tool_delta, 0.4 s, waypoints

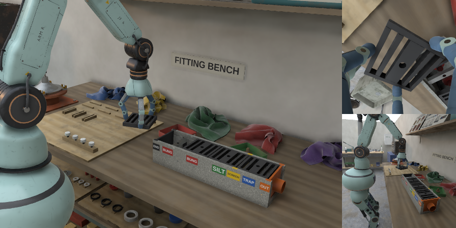R -106 472 1128, -1 100 0, 96 1 -26, 94, tips 0 -47 147, 53 26 147, -53 26 147. Base. Camera 616, 1 37 93, 100 -2 0

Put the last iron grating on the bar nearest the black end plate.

R491606499498500533485t500512498i441488482m559488482 B500500500
